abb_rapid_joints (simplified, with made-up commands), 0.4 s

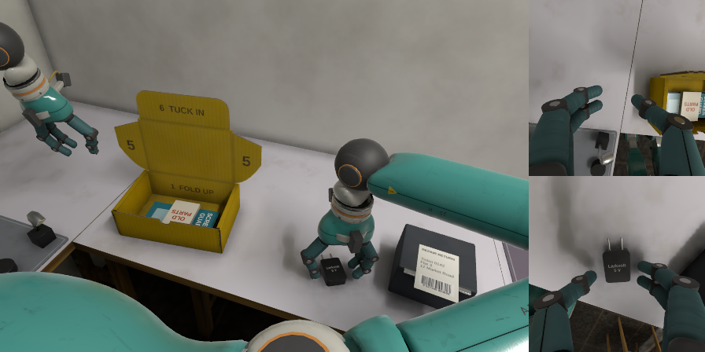R joints 118 99 -81 134 -79 82 -49, 391 -277 29, 0 0 -100, 36 -93 0, 57, tips 0 -37 145, 12 37 147, -12 37 147. L joints 142 96 -92 120 -78 79 -37, 498 270 137, 28 -8 -96, -2 -100 8, 40, tips 0 29 145, 12 -28 147, -12 -28 146. Torso joints 322. Base. Camera -5 -217 537, 77 15 -62, 20 -98 2
T_ROB_R: MoveAbsJ [117.6,98.6,-80.7,134.2,-78.9,82.0,-49.2], v10, fine, tool0;
T_ROB_R: g_MoveTo 57.0;
T_ROB_R: Set_thumb [0.0,-37.4,145.4];
T_ROB_R: Set_index [11.5,36.9,147.0];
T_ROB_R: Set_middle [-11.5,36.6,146.7];
T_ROB_L: MoveAbsJ [142.1,96.2,-92.5,119.6,-77.5,78.9,-37.4], v10, fine, tool0;
T_ROB_L: g_MoveTo 40.0;
T_ROB_L: Set_thumb [0.0,29.0,145.3];
T_ROB_L: Set_index [11.5,-28.1,146.7];
T_ROB_L: Set_middle [-11.5,-28.0,146.4];
Set_torso [321.9];
Set_base [0.0,0.0,0.0];

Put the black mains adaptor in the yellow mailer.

T_ROB_R: MoveAbsJ [116.4,98.1,-81.1,134.0,-80.2,81.0,-49.0], v30, fine, tool0;
T_ROB_R: g_MoveTo 55.6;
T_ROB_R: Set_thumb [0.0,-37.0,145.3];
T_ROB_R: Set_index [11.5,35.9,146.5];
T_ROB_R: Set_middle [-11.5,35.7,146.2];
T_ROB_L: Set_thumb [0.0,29.4,145.5];
T_ROB_L: Set_index [11.5,-29.0,146.7];
T_ROB_L: Set_middle [-11.5,-28.1,146.4];
Set_base [-0.2,0.2,0.0];
